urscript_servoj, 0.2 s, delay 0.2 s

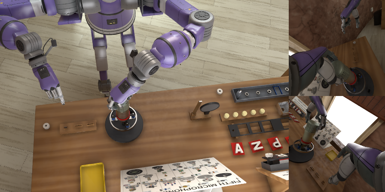R joints 149 85 -108 132 74 -55 35, 467 -251 242, 21 7 -98, 92 32 22, 51, tips 15 2 124, 15 91 126, 6 44 74, -10 41 66. L joints 132 30 -90 90 105 -59 -6, 541 -13 252, 1 1 -100, -40 92 0, 51, tips 15 -13 124, 24 -79 125, 6 -79 125, -10 -42 56. Torso joints 403. Base. Camera 988 -22 1147, -45 10 -89, 17 99 3
servoj([2.6014, 1.4911, -1.8794, 2.3083, 1.2973, -0.9568, 0.6058]) # right
rq_move(121) # right
set_thumb([0.015, 0.002, 0.124]) # right
set_index([0.015, 0.091, 0.126]) # right
set_middle([0.006, 0.044, 0.074]) # right
set_ring([-0.010, 0.041, 0.066]) # right
servoj([2.2993, 0.5223, -1.5779, 1.5761, 1.8290, -1.0378, -0.1077]) # left
rq_move(121) # left
set_thumb([0.015, -0.013, 0.124]) # left
set_index([0.024, -0.079, 0.125]) # left
set_middle([0.006, -0.079, 0.125]) # left
set_ring([-0.010, -0.042, 0.056]) # left
set_torso([0.403])
set_base([0.000, 0.000, 0.0000])

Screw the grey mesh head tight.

servoj([2.6007, 1.4909, -1.8800, 2.3070, 1.2977, -0.9558, 0.6044]) # right
rq_move(120) # right
set_index([0.015, 0.092, 0.125]) # right
set_ring([-0.010, 0.041, 0.065]) # right
servoj([2.1730, 0.2577, -1.4059, 1.0105, 2.1635, -1.5799, -1.2124]) # left
rq_move(160) # left
set_thumb([0.016, -0.035, 0.121]) # left
set_index([0.023, -0.069, 0.124]) # left
set_middle([0.006, -0.068, 0.123]) # left
set_ring([-0.010, -0.043, 0.056]) # left
